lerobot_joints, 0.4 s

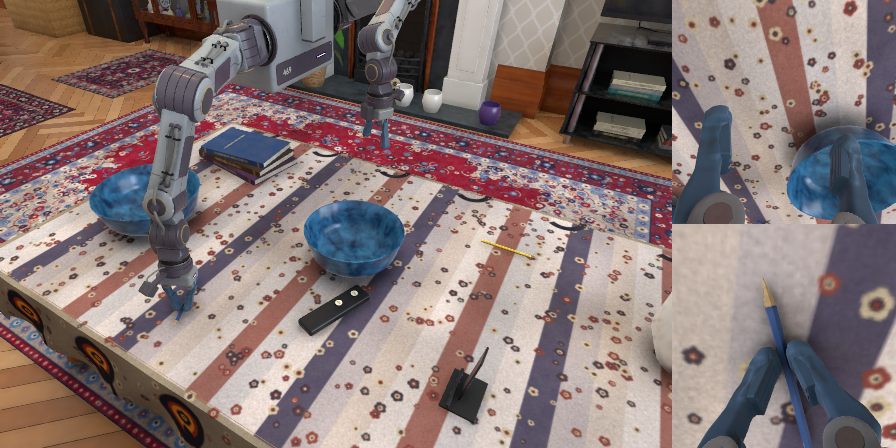R joints 101 68 -23 80 -14 -4 -2, 140 -598 16, 7 -15 -99, -90 -44 0, 6. L joints 115 -5 65 102 57 -18 78, 310 -20 217, 1 -3 -100, 88 -48 2, 72. Torso joints 223. Base. Camera 766 -997 746, -40 68 -61, 86 51 1
{"right_j1.pos": 100.9, "right_j2.pos": 67.8, "right_j3.pos": -23.0, "right_j4.pos": 79.7, "right_j5.pos": -13.5, "right_j6.pos": -4.5, "right_j7.pos": -2.0, "right_grip.pos": 8, "left_j1.pos": 115.2, "left_j2.pos": -4.6, "left_j3.pos": 64.9, "left_j4.pos": 102.3, "left_j5.pos": 57.0, "left_j6.pos": -18.2, "left_j7.pos": 78.2, "left_grip.pos": 100, "t1.pos": 223.0, "forward.pos": 0.0, "left.pos": 0.0, "turn_left.pos": 0.0}

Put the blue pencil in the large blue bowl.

{"right_j1.pos": 120.5, "right_j2.pos": 58.7, "right_j3.pos": -48.0, "right_j4.pos": 92.7, "right_j5.pos": -21.2, "right_j6.pos": -0.5, "right_j7.pos": 0.4, "right_grip.pos": 6, "left_j1.pos": 115.2, "left_j2.pos": -4.6, "left_j3.pos": 64.9, "left_j4.pos": 102.2, "left_j5.pos": 57.0, "left_j6.pos": -18.2, "left_j7.pos": 78.2, "left_grip.pos": 100, "t1.pos": 223.1, "forward.pos": 0.0, "left.pos": 0.0, "turn_left.pos": 0.0}
